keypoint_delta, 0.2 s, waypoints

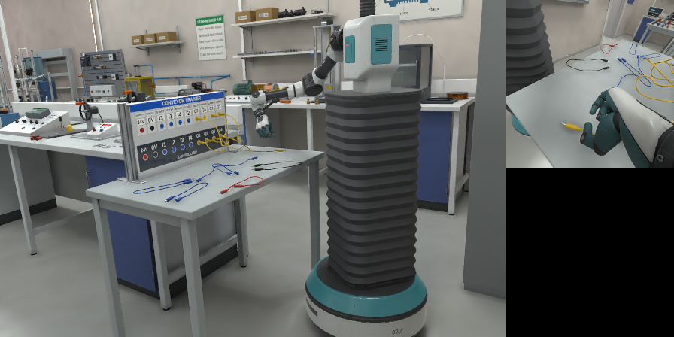R 84 403 2215, 44 90 -9, -26 3 -96, 8, tips 18 31 107, 18 63 108, 7 44 74, -10 40 66, -21 39 59. Base. Camera 1256, -1 25 97, 100 6 0

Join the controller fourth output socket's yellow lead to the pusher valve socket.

R503525506502499493501496484t500499500i500500500m500500500r500500499l500500500 B500500500
